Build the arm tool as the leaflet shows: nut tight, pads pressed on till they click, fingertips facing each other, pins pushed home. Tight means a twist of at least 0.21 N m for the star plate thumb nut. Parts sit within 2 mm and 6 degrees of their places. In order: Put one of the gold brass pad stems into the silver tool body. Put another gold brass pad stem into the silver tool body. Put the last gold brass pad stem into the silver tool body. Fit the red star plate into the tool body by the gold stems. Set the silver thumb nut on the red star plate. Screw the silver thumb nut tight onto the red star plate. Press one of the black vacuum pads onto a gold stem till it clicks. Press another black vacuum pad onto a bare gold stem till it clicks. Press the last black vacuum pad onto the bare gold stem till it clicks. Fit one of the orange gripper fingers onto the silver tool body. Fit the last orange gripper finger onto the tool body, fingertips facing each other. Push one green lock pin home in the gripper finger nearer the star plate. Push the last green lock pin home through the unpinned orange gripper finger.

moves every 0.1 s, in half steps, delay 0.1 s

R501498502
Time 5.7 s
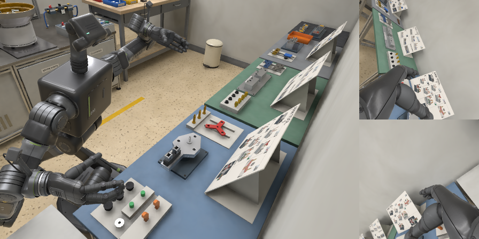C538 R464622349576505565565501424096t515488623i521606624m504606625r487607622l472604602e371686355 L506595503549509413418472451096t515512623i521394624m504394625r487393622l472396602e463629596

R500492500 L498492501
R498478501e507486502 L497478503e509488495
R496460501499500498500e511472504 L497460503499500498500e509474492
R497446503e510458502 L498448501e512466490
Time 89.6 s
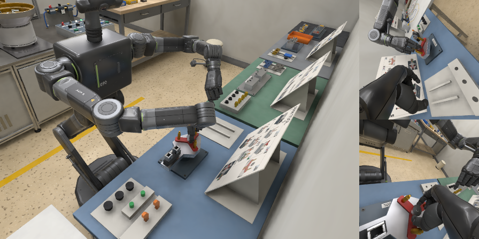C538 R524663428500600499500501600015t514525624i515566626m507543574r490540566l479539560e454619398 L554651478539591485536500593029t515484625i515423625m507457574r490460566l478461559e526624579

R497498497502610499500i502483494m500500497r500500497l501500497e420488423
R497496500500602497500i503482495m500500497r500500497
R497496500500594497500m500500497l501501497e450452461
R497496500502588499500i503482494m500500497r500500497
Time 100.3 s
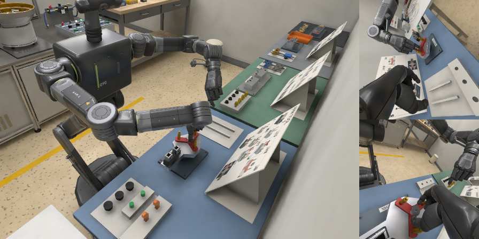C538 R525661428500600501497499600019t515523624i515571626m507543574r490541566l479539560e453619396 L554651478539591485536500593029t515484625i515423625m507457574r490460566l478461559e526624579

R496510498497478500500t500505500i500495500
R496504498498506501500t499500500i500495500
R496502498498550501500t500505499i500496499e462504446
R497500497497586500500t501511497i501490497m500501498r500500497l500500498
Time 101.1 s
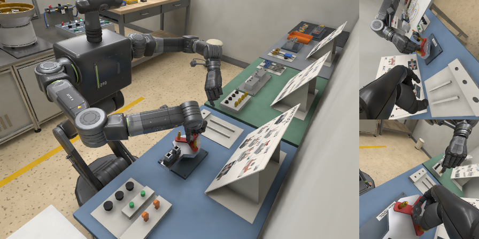C538 R525663427499600499545501589011t514528624i515565626m507543571r490540563l479539557e442619385 L554651478539591485536500593029t515484625i515423625m507457574r490460566l478461559e526624579

R496496501502588499500m500500497r500500497l500500498
R496498501502584499500t504516496m500500497r500500497l500500498
R496498501500580497500e492468496
R496496501499582498500m500500497r500501497l500501498
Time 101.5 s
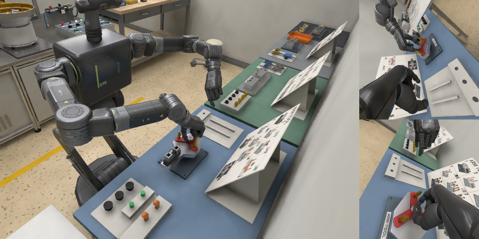C538 R525663427499600500590501544011t514528624i516565625m507544567r490540560l479540554e434610379 L554651478539591485536500593029t515484625i515423625m507457574r490460566l478461559e526624579

R497498503500588500500
R497498503500592500500
R497496503499600498500t504515496m500501498r500501499l500501499
R498498501499610498500
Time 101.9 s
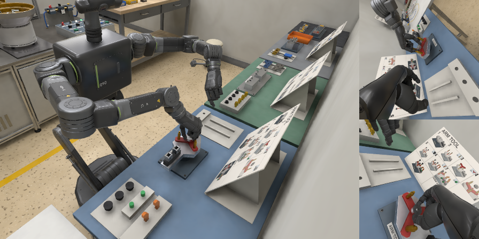C538 R524663427499600500599501484011t514528624i516566625m507544564r490541557l478541552e438606382 L554651478539591485536500593029t515484625i515423625m507457574r490460566l478461559e526624579

R500498503499616498500
R500496503500616500500t504516495r499501499l500500499e573498577
R498496501500618500500
R498496501497616500500e567506590
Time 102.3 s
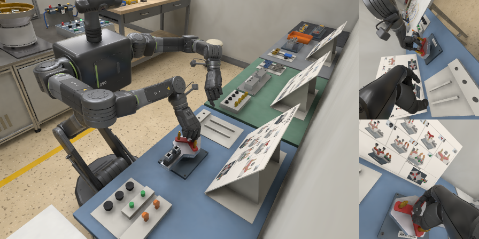C538 R524663427500600501557501418012t514528624i516565625m507545563r490542556l478542551e451605394 L554651478539591485536500593029t515484625i515423625m507457574r490460566l478461559e526624579

R498496501497616500500
R498496501497614500500e552516589
R498496501498580501500
R498496501500536500500t507516495i501484495
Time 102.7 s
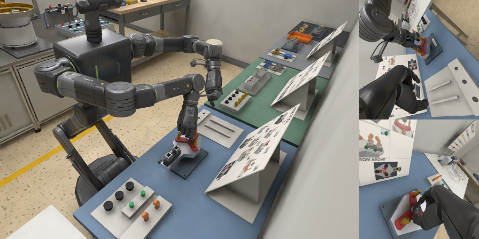C538 R524663427500600500479500402012t514528624i516565625m507545563r490543556l478542551e463608411 L554651478539591485536500593029t515484625i515423625m507457574r490460566l478461559e526624578

hold
hold
R498494501t507514496i502486496
R498492501499498498500t501506499i501494499
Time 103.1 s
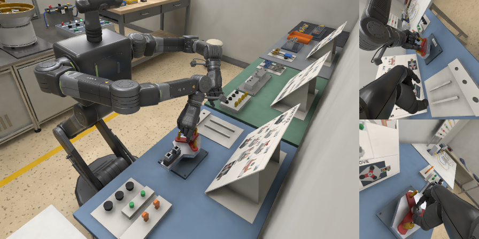C538 R524663427500600501464500407012t515528624i515565625m507545563r490543556l478542551e464609415 L554651478539591485536500593029t515484625i515423625m507457574r490460566l478461559e526624578

R498486501499490498500t498500500i501500500
R499482498500478500500t498499500i500501500
R499484498500452500500t498498500i500501500e485476471
R497492500500426500500t499497500i500501500e471472451
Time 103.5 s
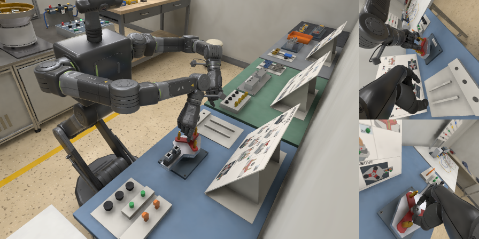C538 R525661428500600500472500404013t514528624i515568626m507545563r490543556l478542551e464607413 L554651478539591485536500593029t515484625i515423625m507457574r490460566l478461559e526624579

R494498499500412500500t501495500i500503500m500499504r500500503l500499503e462474441
R496498498500410500500m500499505
R496498498500412500500i500502500m500500506r500499503
R497498500502412499500t501499500m499500506r500497504l501498503
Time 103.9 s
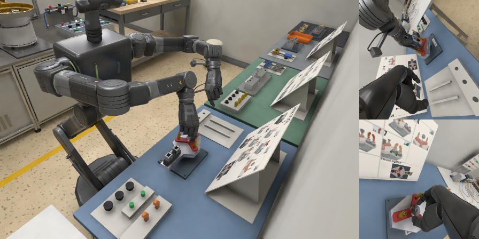C538 R525661428500600500530500404019t514523624i515570626m507544566r490542558l478541553e456602402 L554651478539591485536500593029t515484625i515423625m507457574r490460566l478461559e526624579

R497498500502410499500i500501500m499500506r500499503l501498503e445494439
R497498500500414500500m500499503l501500502
R497504500500432500500m500500502r500500502l501500502
R497510500502452499500
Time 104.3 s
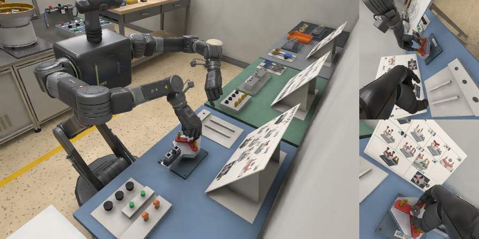C538 R524661428499600499581500441020t514522624i515572626m506543573r490541562l478539556e446601389 L554651478539591485536500593029t515484625i515423625m507457574r490460566l478461559e526624578

R497512500502476499500r500500502l500500502
R497506500502492499500m500500501r500500502l500500502
Rr500500502
hold
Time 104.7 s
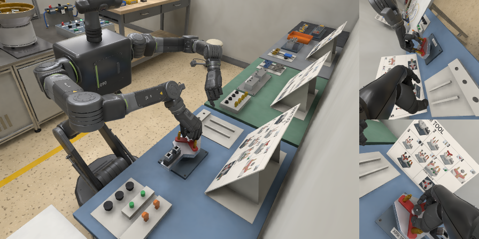C538 R524663428500600500592500461020t514522624i515572626m506543574r490541564l478539558e442604385 L554651478539591485536500593029t515484625i515423625m507457574r490460566l478461559e526624579

Rr500500501
Rt501504501i500495500
hold
Rt500505500i499494500
Rt500506500i500494500
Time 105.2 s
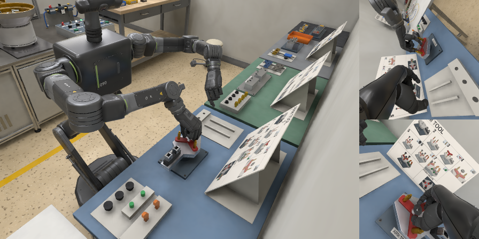C538 R524663428500600500592500461016t515525625i516568626m506543574r490540566l479539559e441604385 L554651478539591485536500593029t515484625i515423625m507457574r490460566l478461559e526624579

Rt500506500i500499500
Rt501513497i502486496m500501499r500500499l500500499
Rt503526490i505473489m500500497r500500497l501500498
Rt504536484i506464483l501500497
R499498498500516500500t504535484m500500497r500500497
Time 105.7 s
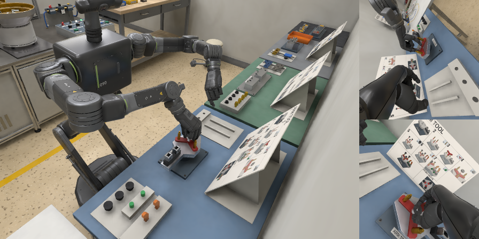C538 R524663428500600500592500460011t515528625i517566626m506544573r490540565l479539558e441604385 L554651478539591485536500593029t515484625i515423625m507457574r490460566l478461559e526624579

R498496501500544500500i502465483m500500497r500500497l501501497e531492529
R497496500500566500500t506535484i504465483m500500497
R499498498500574500500m500500497r500500497l500500498
R497496497500574500500t510535485m500500497l500500498e547498552
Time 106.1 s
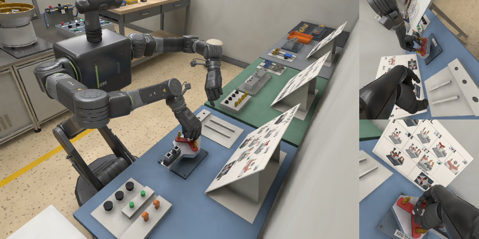C538 R525663428500600500578500437010t511529624i517565625m506543569r490540561l479540555e446603390 L554651478539591485536500593029t515484625i515423625m507457574r490460566l478461559e526624579

R496496498498574501500t512535485m500500497r500501497l500500498
R493496498498558501500
R493496498500530500500t514536484i504466484m500501497r500501498l500501499
R493496498500510500500t516536484r500501498l500501499
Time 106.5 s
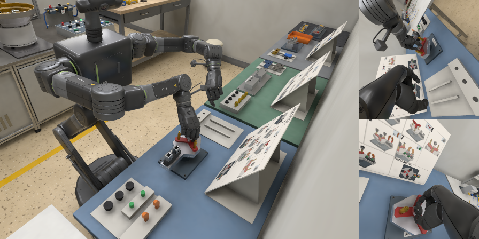C538 R525663428500600500540500408010t508529624i518564625m506543565r490541558l479540553e455604399 L555651478539591485536500593029t515484625i515423625m507457574r490460566l478461559e526624579

hold
Rt518536484m500501499r500501499l500501499
R494498499500510503500
R494498499501528502500
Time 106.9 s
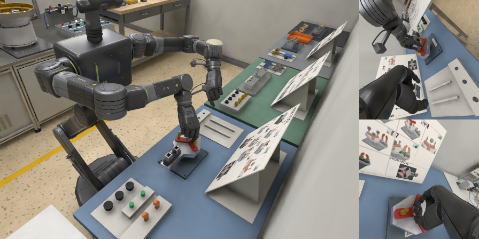C538 R525663428501600500536500407010t508529624i518564625m506545563r490542556l478541551e455604400 L554651478539591485536500593029t515484625i515423625m507457574r490460566l478461559e526624579

R494498499500542500500t518537483i504467484r499501500
R494498499500546500500
R493496498501538502500t520537483e518502529
R489498499500522503500t512535483
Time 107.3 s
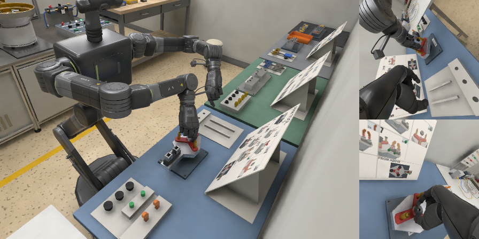C538 R526663428501600500512500401010t515530624i517564625m506545562r490543556l478542551e459606405 L555651478539591485536500593029t515484625i515423625m507457574r490460566l478461559e526624579

Rt498528486i505468484
Rt492504499
Rt492499502i504476487
Rt493500501
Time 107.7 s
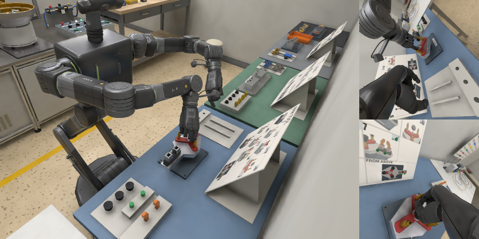C538 R526663425501600499502499400000t526558612i517555623m506545562r489543556l478542551e460606407 L555651477539591485536500593029t515484625i515423625m507457574r490460566l478461559e526623579

Ri504476487
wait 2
Rt492500501i504476487r500500499
Rt491493504i502483492m500501498r500501498l500501498
Rt491485507i501491497
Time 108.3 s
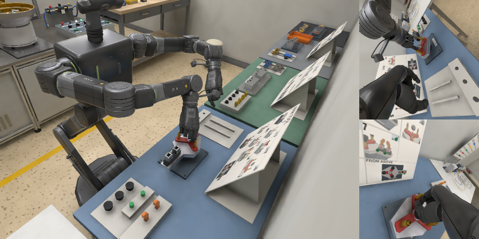C538 R526663426501600499502499400000t526558613i517556623m506545562r490543556l478542551e460606407 L555651478539591485536500593029t515484625i515423625m507457574r490460566l478461559e525623579

Rt491478508i499500500m500501497r500501498l500501498
Rt490474509i498505502m500500499r500501499l500501500
Ri498503501m500500502r500499502l500499501
Rt492480507i500501500m500500503r500499503l501498503
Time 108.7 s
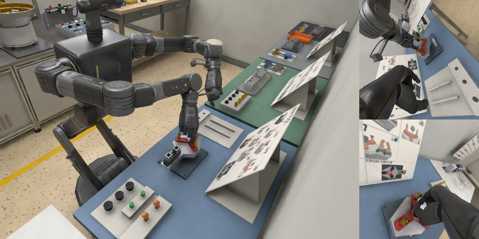C538 R525662427501600499502499400000t522547617i515563626m506546560r490544554l477543549e460605407 L554651478539591485536500593029t515484625i515423625m507457574r490460566l478461559e525623579

Rt493481506i500503499m500499505r500499503l502497503
R495510504t492481506i500505499m500497511r500499506l501498508
Rt493480506i500506500m500498510r500498506l501499505
Rt492476506r500499504l500499504
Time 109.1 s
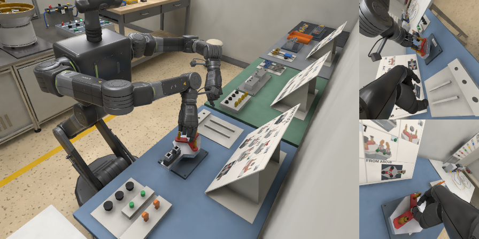C538 R525661427501600499501499400000t521541619i515568625m507543569r490542560l479539555e460605407 L554651478539591485536500593029t515484625i515423625m507457574r490460566l478461559e526624579

Rt491474506m500500502r500500502l500500502
Rt490471505m500500502r500500502
Rt489469504r500500502l501500502
Rt488468503r500500502
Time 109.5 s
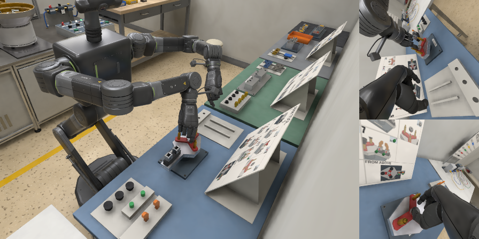C538 R525661426501600499501499400008t519535621i515572626m507543573r490541564l478539558e460605407 L554651478539591485536500593029t515484625i515423625m507457574r490460566l478461559e526624578

Rt489469502
Rt497489501r500499501
Rt504510500r500499501
Rt506516500
